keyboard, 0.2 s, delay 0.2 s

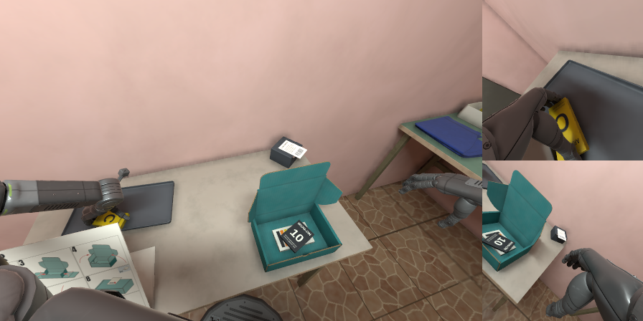R 470 429 253, -7 99 12, -47 -14 87, 88, tips 15 -5 124, 21 98 125, 4 99 125, -12 99 121, -28 99 105. L -497 660 343, -1 100 0, 100 1 -10, 96, tips 15 20 120, 21 -104 125, 4 -104 125, -13 -102 121, -28 -95 107. Base. Head 14 46. Camera 1481, 0 72 70, 100 0 0

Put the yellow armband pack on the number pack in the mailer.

L> r9 x6 thumb 0 1 0 middle 0 1 0 ring 0 1 1
